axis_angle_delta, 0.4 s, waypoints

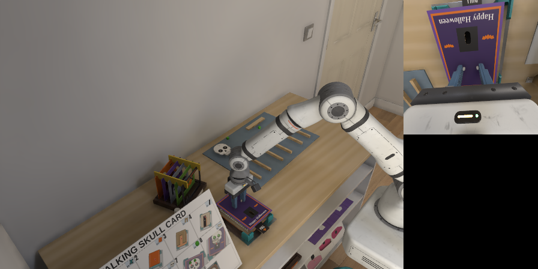R 532 318 59, 1 -1 -100, 3 100 -1, 37. Base. Camera -33 1005 1049, 59 -54 -59, -70 -71 -5

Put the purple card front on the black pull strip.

position: 0.0 1.3 -1.7; rotation: 0.77 -0.43 0.47 0.1; gripper: 2.7
base: 0.0 0.0 0.0
